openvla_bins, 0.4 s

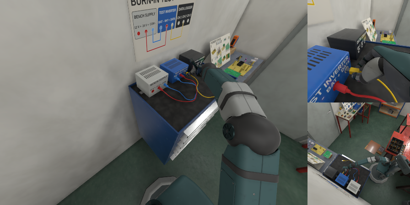R 256 -210 743, -44 10 89, 75 -51 43, 4, tips 15 34 124, 16 60 126, 7 45 63. Base. Head 55 50. Camera 1441, 0 -64 -77

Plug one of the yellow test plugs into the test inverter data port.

126 128 129 128 128 128 0 129 137 124 130 119 124 128 128 128 128 128 128 128 128
